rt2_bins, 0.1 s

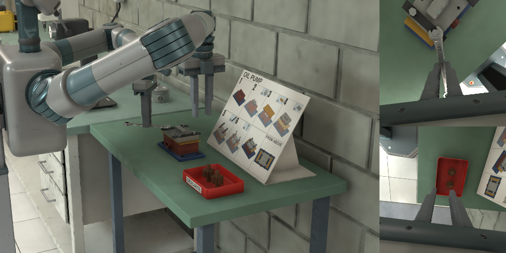R 480 -302 244, 0 0 -100, 100 0 0, 30. L 457 107 92, 0 -2 -100, -61 -79 1, 13. Camera -249 -1834 756, 39 87 -31, 91 -41 0

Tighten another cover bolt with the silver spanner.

0 128 128 128 128 128 128 196 131 131 128 128 128 112 255
